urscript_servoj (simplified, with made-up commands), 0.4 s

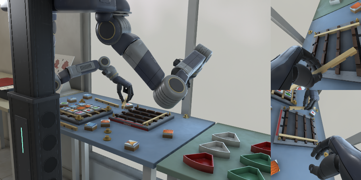R joints 76 50 -67 92 79 -88 -55, 442 -311 173, 0 0 -100, 50 87 0, 18, tips 15 30 124, 24 64 126, 7 64 125, -10 40 66, -22 39 60. L joints 36 27 -58 88 49 -69 -35, 478 45 83, -1 -10 -100, -52 85 -8, 8, tips 15 -35 124, 23 -58 126, 6 -58 125, -10 -43 56, -22 -42 51. Torso joints 651. Base. Camera -691 -883 491, 78 58 -23, 60 -80 2
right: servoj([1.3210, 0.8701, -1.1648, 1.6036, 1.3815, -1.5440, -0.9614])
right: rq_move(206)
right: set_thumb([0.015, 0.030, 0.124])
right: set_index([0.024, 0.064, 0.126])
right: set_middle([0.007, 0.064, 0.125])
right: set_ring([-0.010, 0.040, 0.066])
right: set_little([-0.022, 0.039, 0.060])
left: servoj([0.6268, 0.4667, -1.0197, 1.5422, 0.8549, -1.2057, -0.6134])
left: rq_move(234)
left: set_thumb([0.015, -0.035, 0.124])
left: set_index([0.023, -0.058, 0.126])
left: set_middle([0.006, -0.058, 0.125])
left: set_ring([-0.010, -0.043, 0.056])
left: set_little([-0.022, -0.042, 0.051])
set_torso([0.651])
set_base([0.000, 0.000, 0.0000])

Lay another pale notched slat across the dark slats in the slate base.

right: servoj([1.3223, 0.8694, -1.1650, 1.6052, 1.3815, -1.5446, -0.9612])
right: set_thumb([0.015, 0.031, 0.125])
right: set_little([-0.021, 0.039, 0.060])
left: servoj([0.3602, 0.6404, -1.0122, 1.2588, 1.2367, -1.1546, -1.0441])
left: rq_move(255)
left: set_thumb([0.016, -0.044, 0.122])
left: set_index([0.023, -0.053, 0.124])
left: set_middle([0.006, -0.053, 0.123])
left: set_ring([-0.010, -0.043, 0.055])
left: set_little([-0.021, -0.042, 0.051])
set_base([0.000, 0.000, -0.0001])
